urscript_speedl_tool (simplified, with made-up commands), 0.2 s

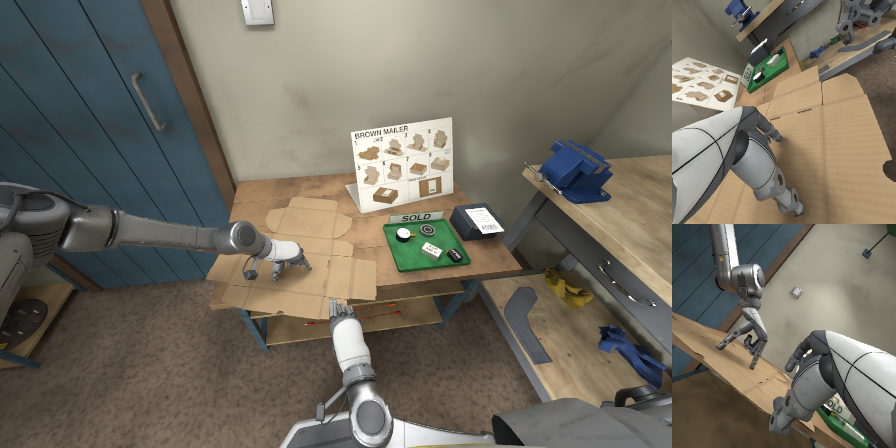R -2 616 269, -16 68 71, -15 -73 67, 26, tips 15 21 122, 17 80 123, 7 47 80, -11 44 71. L -131 655 424, 0 100 2, -92 1 -40, 63, tips 10 4 135, 15 -103 137, 7 -48 72, -11 -45 64. Base. Head -9 46. Camera 672, 0 72 70, 100 0 0

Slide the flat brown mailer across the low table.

right: speedl(in_tool([0.002, -0.004, 0.015, -0.02, 0.00, 0.00]), a=5)
right: rq_move(191)
right: set_thumb([0.000, 0.000, 0.000])
right: set_index([0.000, 0.000, 0.000])
right: set_middle([0.000, 0.000, 0.000])
right: set_ring([0.000, 0.000, 0.000])
left: speedl(in_tool([0.048, -0.017, 0.003, -0.01, 0.03, -0.10]), a=5)
left: rq_move(100)
left: set_thumb([-0.002, 0.015, -0.004])
left: set_index([0.000, -0.015, -0.005])
left: set_middle([0.000, 0.000, 0.000])
left: set_ring([0.000, 0.000, 0.000])
set_base([0.000, 0.000, 0.00])
set_head([0.00, 0.00])
